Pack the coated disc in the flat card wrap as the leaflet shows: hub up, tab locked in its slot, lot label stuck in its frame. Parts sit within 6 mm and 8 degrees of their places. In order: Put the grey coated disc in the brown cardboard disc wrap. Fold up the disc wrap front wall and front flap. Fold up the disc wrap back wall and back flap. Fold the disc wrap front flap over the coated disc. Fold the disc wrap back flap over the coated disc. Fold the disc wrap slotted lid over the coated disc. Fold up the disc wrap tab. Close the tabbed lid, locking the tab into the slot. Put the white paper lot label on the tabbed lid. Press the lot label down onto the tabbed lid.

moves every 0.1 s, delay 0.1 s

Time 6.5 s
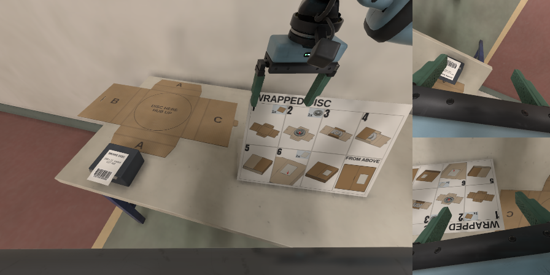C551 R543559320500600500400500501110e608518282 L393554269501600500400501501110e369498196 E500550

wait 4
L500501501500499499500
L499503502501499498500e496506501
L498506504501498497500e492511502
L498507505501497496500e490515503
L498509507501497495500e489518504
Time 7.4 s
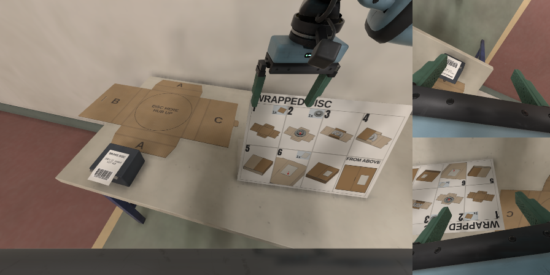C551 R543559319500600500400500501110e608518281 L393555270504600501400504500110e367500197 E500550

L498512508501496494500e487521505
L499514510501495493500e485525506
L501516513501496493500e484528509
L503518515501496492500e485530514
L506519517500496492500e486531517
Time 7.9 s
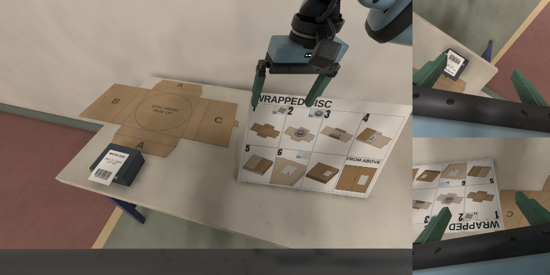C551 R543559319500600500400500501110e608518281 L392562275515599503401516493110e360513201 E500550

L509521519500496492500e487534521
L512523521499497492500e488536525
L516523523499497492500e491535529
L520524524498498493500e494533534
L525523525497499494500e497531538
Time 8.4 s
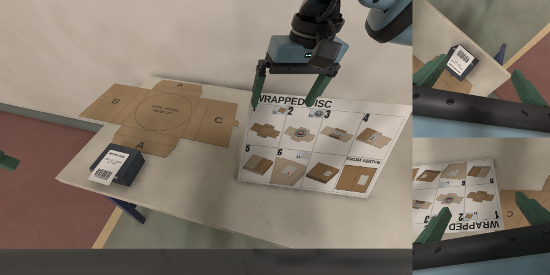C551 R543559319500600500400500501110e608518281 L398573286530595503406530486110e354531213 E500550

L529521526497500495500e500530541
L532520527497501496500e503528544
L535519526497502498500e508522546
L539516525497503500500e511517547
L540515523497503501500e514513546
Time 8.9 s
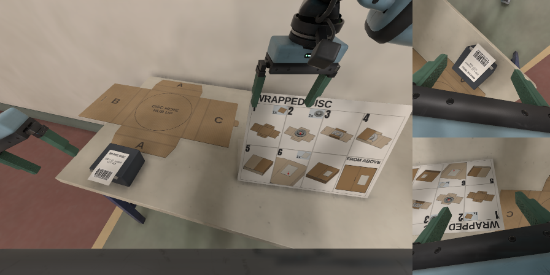C551 R543559319500600500400500501110e608518281 L415585300538593497408537485110e355547236 E500550

L541513522498503503500e518509547
L540511520499504505500e521505546
L539509518500504506500e523501543
L538508516500504506500e525498540
L536506514501504507500e526495537
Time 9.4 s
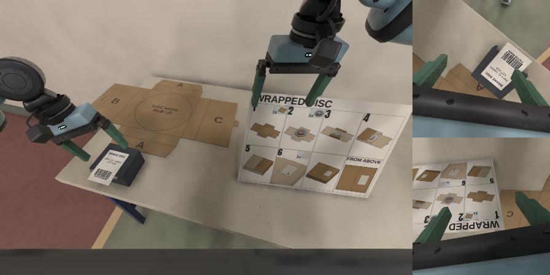C551 R543559319500600500400500501110e608518281 L436591311530595491405530490110e366551262 E500550

L533505512502503508500e526491534
L529504511503503509500e525489530
L526503510503503508500e526488527
L523502508503503508500e525488523
L520502507504502508500e522488519
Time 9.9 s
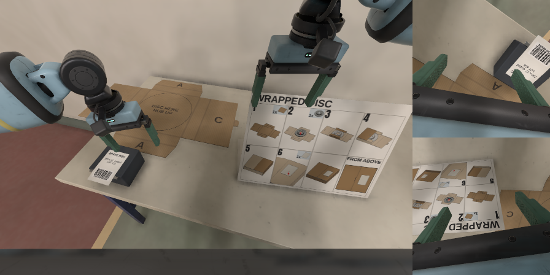C551 R543559319500600500400500501110e608518281 L454594317515599492401515497110e381546280 E500550

L517501506504502507500e520489516
L513501505503501506500e518491513
L510500504502501504500e514492509
L507500504502501503500e511493507
L505500502502501503500
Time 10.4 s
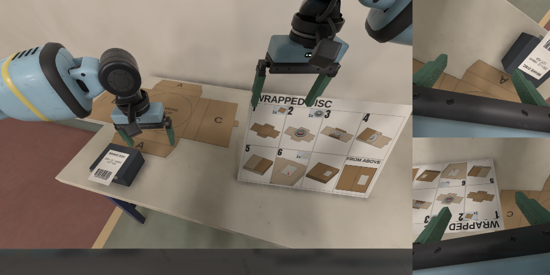C551 R543559319500600500400500501110e608518281 L462595321503600498400503501110e391541288 E500550

L503500501
hold
hold
hold
B500498499
B499495496
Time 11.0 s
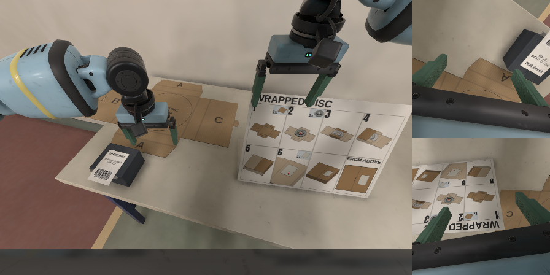C551 R543559319500600500400500501110e608518281 L463595321500600500400500502110e393539289 E500550

B499490493
B498485489
B497481486
B496477483
B496473480
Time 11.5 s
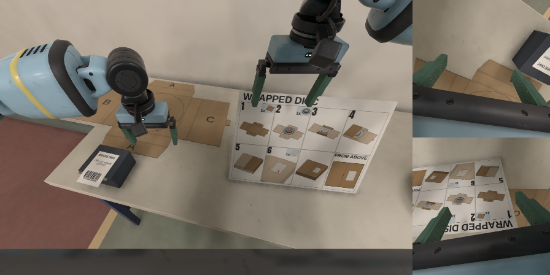C551 R543559319500600500400500501110e608518281 L463595321500600500400500502110e393539289 E500550

B496470477
B495468476
B494466474
B494464473
B494463472
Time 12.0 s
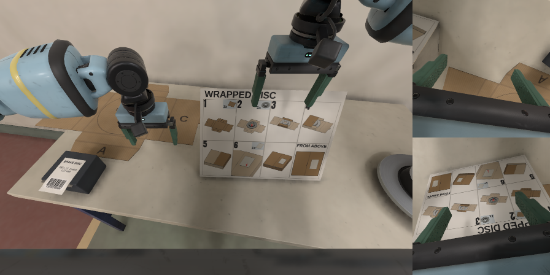C551 R543559319500600500400500501110e608518281 L463595321500600500400500502110e393539289 E500550

B494463472
B494463473
B495464474
B495466474
B495468475
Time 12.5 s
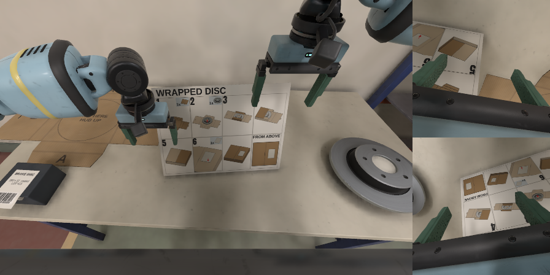C551 R543559319500600500400500501110e611518280 L463595321500600500400500502110e396539290 E500550

B495471478
B496474481
B497477483
B497481486
B498486489
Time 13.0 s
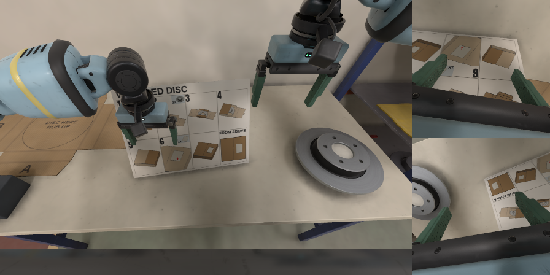C551 R543559319500600500400500501110e610518280 L463595321500600500400500502110e395539290 E500550

B499490492
B499495496
B500497498
B502496496
B505491492
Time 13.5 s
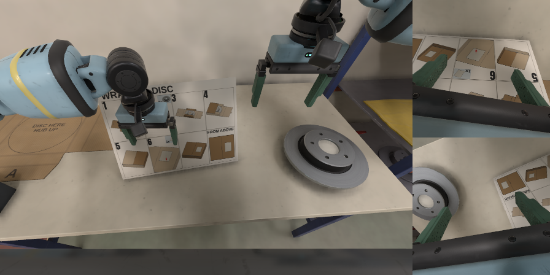C551 R543559319500600500400500501110e608518281 L463595321500600500400500502110e393539289 E500550

B507485488
B509480483
B511476479
B513472476
B515469474
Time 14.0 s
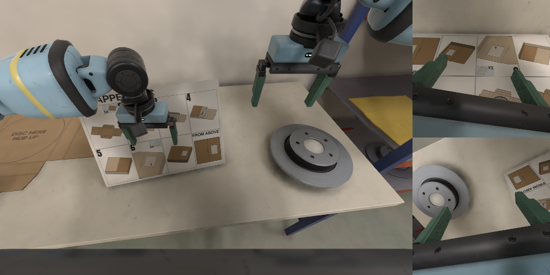C551 R543559319500600500400500501110e608518281 L463595321500600500400500502110e393539289 E500550

B516466472
B516464470
B516463469
B517463468
B517463468
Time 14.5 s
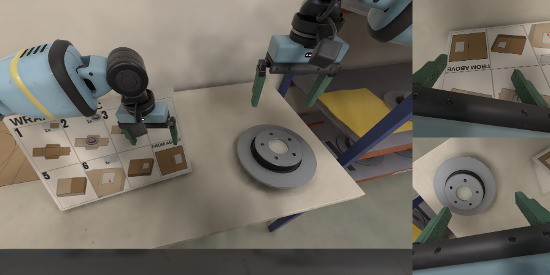C551 R543559319500600500400500501110e608518281 L463595321500600500400500502110e393539289 E500550

B516464469
B516466471
B515468473
B514470475
B512474478
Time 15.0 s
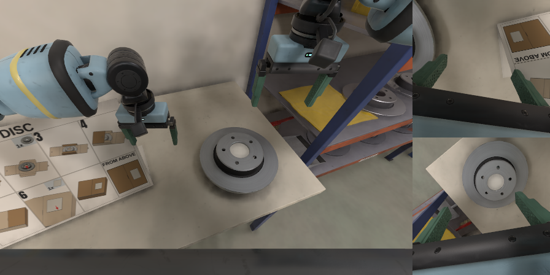C551 R543559319500600500400500501110e608518281 L463595321500600500400500502110e393539289 E500550

B510478481
B508483485
B506488489
B504493493
hold
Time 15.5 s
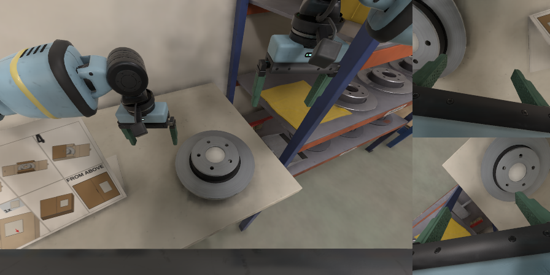C551 R543559319500600500400500501110e608518281 L463595321500600500400500502110e393539289 E500550

hold
hold
hold
hold
hold
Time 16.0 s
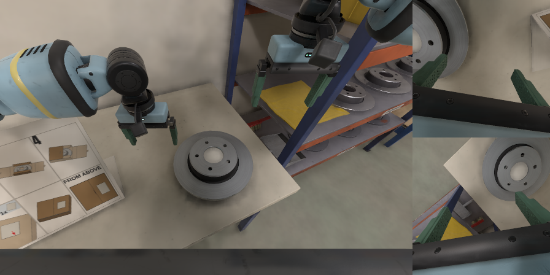C551 R543559319500600500400500501110e608518281 L463595321500600500400500502110e394539289 E500550

hold
R499503500500500500460 L501501500500500500460
R496520502500500500460 L507506502500500500460
R492539505500500500460 L513513504500500500460
R490548507500500500460 L515516506500500500460
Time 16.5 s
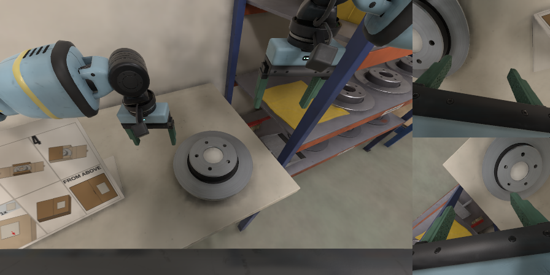C551 R543560320500600500400500501095e608520282 L464595321500600500400500502096e395540290 E500550

R490548506500500500460 L515515506500500500460
R490548505500500500460e494519508 L516514505500500500460
R490548505500500500460e492517508 L516515504500500500460
R490547506501500500470e492521508 L515516505501500500469
R490547506e491524508 L515515505
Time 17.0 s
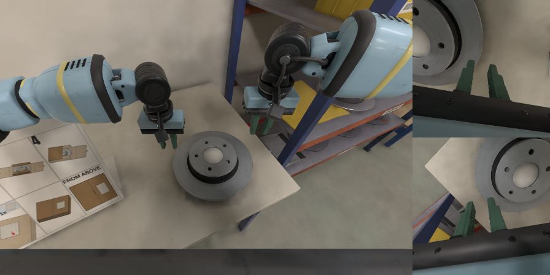C551 R537589323501600499400501501015e604531287 L473604324500600499400500502017e403544294 E500550

R490547506e490524507 L516515505
R491544506e490522506 L515514504
R494528503e493513504 L509509502
hold
hold
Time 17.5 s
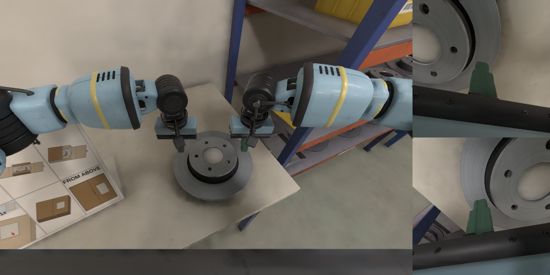C551 R532611325501600499400501501000e599542291 L480611326499600500400499502000e410548296 E500550

hold
R501508497 L503505496
R501515495 L505510493
R500518496 L504515494
R499517499 L502517498
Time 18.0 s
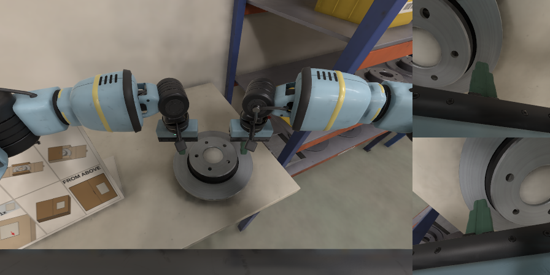C551 R532614324500600500400500501000e599544291 L481613325500600500400500502000e410549296 E500550

R496515500 L503516500
R494511500 L506512500
R492506500 L509505500
R491502500 L510501500
R494500500 L506500500
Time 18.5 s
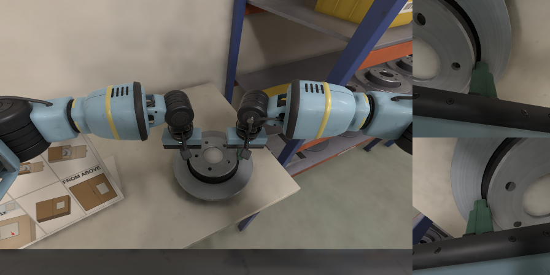C551 R530621324501600500400501501000e597547292 L484620324500600500400500502000e413553297 E500550

hold
L507500500500500498500
hold
R493499500
R491499500 L509500500
R488499500 L512500500
R486499500 L514500500
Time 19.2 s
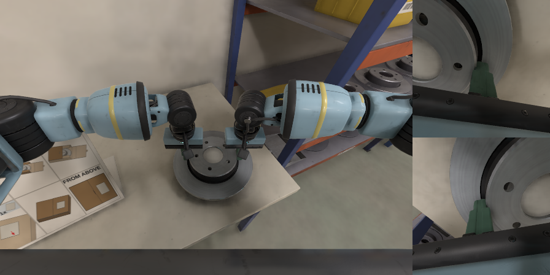C551 R530621324503600500400503502000e596547292 L484620324498600500400498501000e414553297 E500550

R485498500 L515499500
R484491500 L516492500
R484481500500499504500 L516482500
R484470500 L516470500
R484458499 L516457499
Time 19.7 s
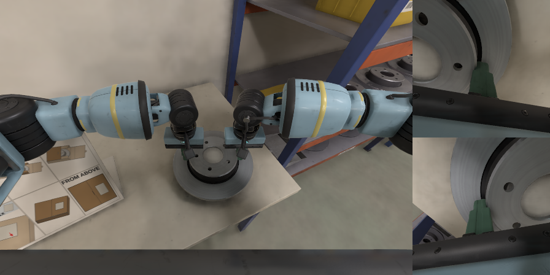C551 R530620323504600499400504502000e595547291 L484619323496600499400496501000e415553297 E500550

R483448496 L516448496
R482446492 L516447493
R480452483 L514452483
R478462471 L512460471
R476473461 L510472461
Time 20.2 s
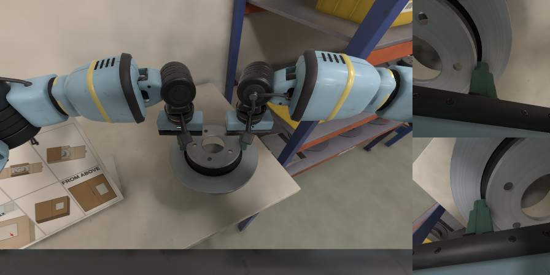C551 R529602319505600499400505502000e597538290 L483601319495600499400495500000e413544296 E500550

R475480457 L509479458
R475486456 L508485456
R476487459 L509486460
R479487474 L512487474
hold
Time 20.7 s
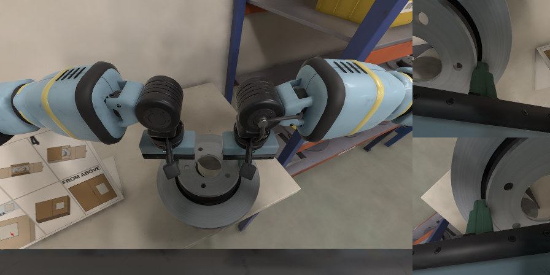C551 R525599299505600499400505502000e598536290 L479598299494600499400494501000e405543294 E500550

R484487500
hold
L516487499
hold
hold
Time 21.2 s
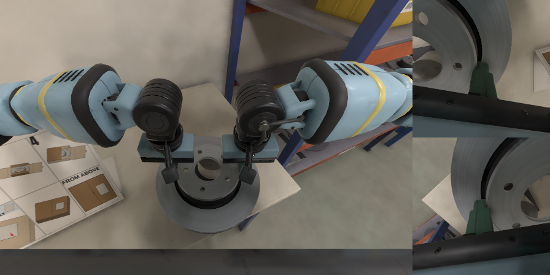C551 R525599298505600498400505502000e598536290 L478598298494600499400494501000e405544294 E500550

B499502501
B498505503
B496508504
B495511505
B493513507
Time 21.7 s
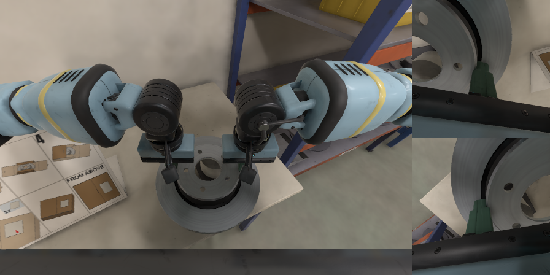C551 R525599298505600498400505502000e599536290 L478598298494600499400494501000e405544294 E500550

B492516509
B491518510
B490521511
B489523512
B488525513
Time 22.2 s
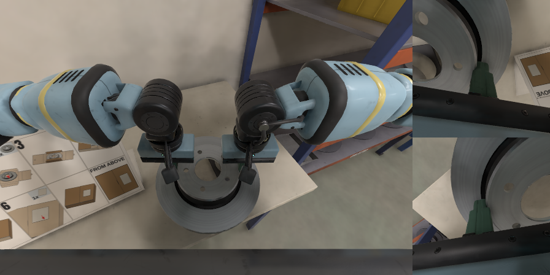C551 R525599298505600498400505502000e600536290 L478598298494600499400494501000e406544295 E500550

B486527514
B485529516
B484531517
B484533517
B483534518
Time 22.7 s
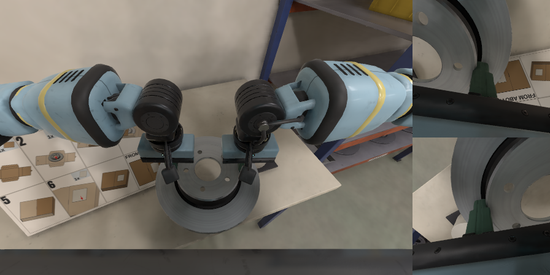C551 R525599298505600498400505502000e600536290 L478598298494600499400494501000e407544295 E500550

B482535519
B482537520
B481538520
B481538520
B481539520
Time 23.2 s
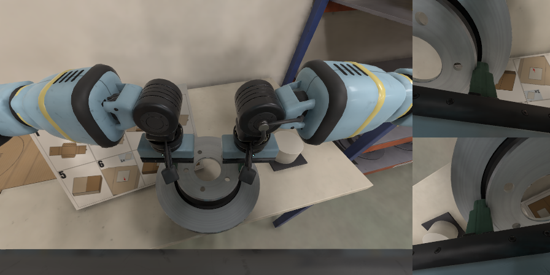C551 R525599298505600498400505502000e601536290 L478598298494600499400494501000e407544296 E500550

B480539521
B480539521
B480539521
B481539521
B481539520
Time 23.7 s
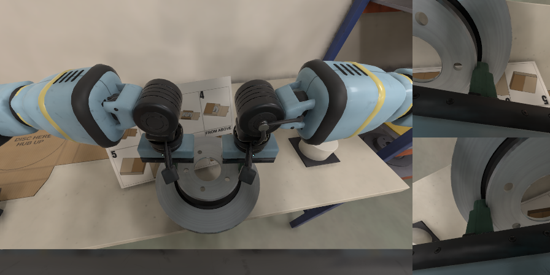C551 R525599298505600498400505502000e601536290 L478598298494600499400494501000e407544296 E500550

B481538520
B481537520
B482536519
B482535518
B483533518
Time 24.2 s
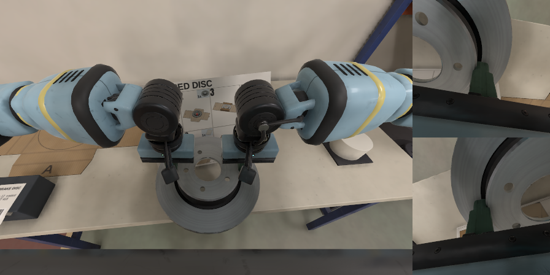C551 R525599298505600498400505502000e598536290 L478598298494600499400494501000e405544294 E500550

B484531517
B485530516
B486529515
B487527514
R484486499 B488524513
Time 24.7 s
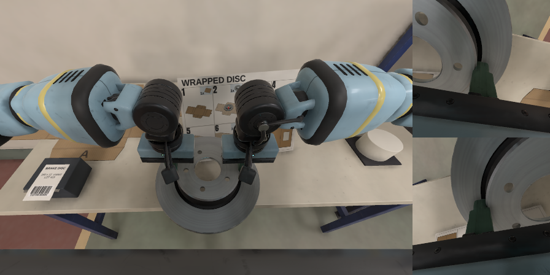C551 R525599298505600498400505502000e600536290 L478598298494600499400494501000e407544295 E500550

B490521512
B491519510
B492517509
B493515508
B494512506
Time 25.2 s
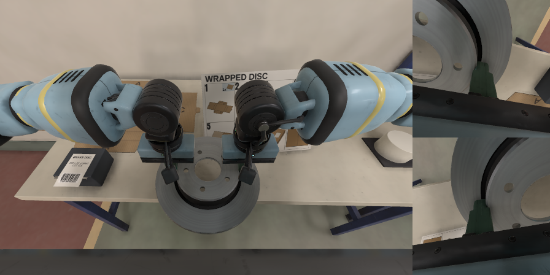C551 R525599298505600498400505502000e599536290 L478598298494600499400494501000e406544295 E500550

B495509504
B497506503
hold
hold
hold
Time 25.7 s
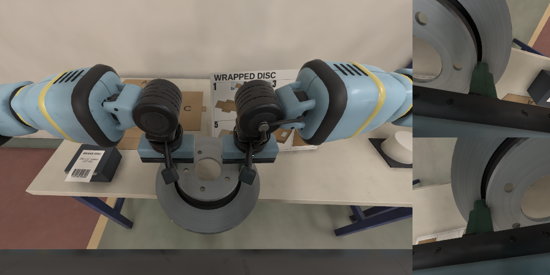C551 R525599298505600498400505502000e598536290 L478598298494600499400494501000e405544294 E500550

hold
hold
hold
hold
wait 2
B504504501
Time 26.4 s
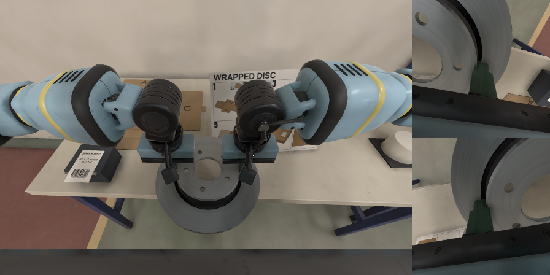C551 R525599298505600498400505502000e598536290 L478598298494600499400494501000e404544294 E500550

B512511502
B521519503
B529525504
B534530505
B535531505
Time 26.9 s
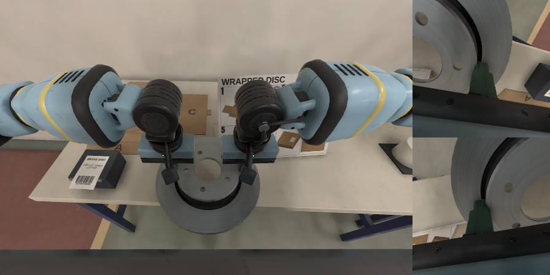C551 R525599298505600498400505502000e598536291 L478598298494600499400494501000e404544294 E500550

B533530505
B529526505
B523521504
B515513502
B506505501
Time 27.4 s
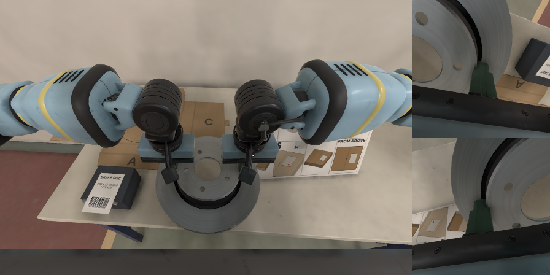C551 R525599298505600498400505502000e599536290 L478599298494600499400495501000e405544293 E500550

hold
B500500500
hold
B502502500
B503503500
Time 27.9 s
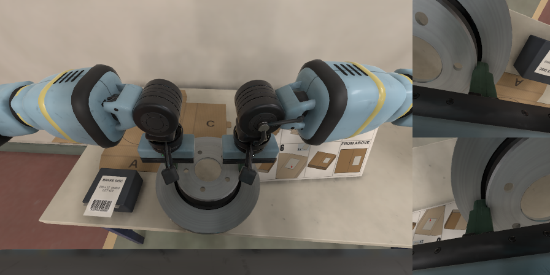C551 R525599298505600498400505502000e598536291 L478598298494600499400494501000e404544294 E500550

B503503500
B503503501
B504503501
B504503501
B504504500
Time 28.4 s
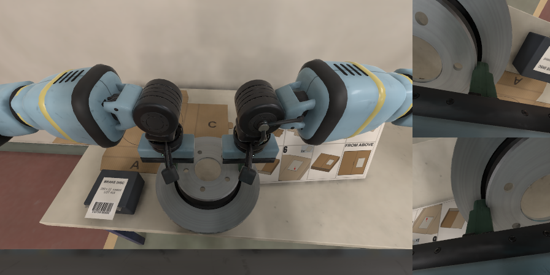C551 R525599298505600498400505502000e598536291 L478598298494600499400494501000e404544294 E500550

B505504500
B505504501
B505505501
B506505501
B506505501
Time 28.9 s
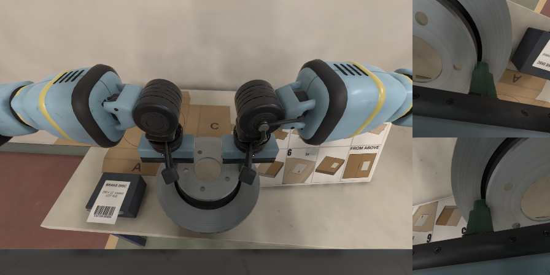C551 R525599298505600498400505502000e598536290 L478598298494600499400494501000e404544294 E500550

B506506501
B507506501
B507506501
B507507501
B508507501
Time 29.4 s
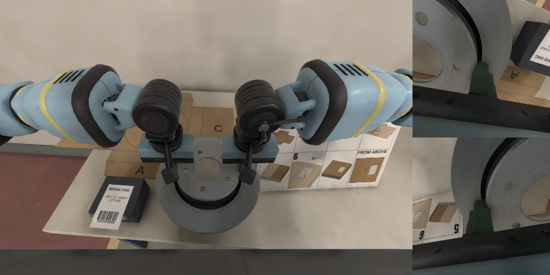C551 R525599298505600498400505502000e598536290 L478598298494600499400494501000e405544294 E500550

B508507501
B508507501
B508507501
B508507501
B508507502
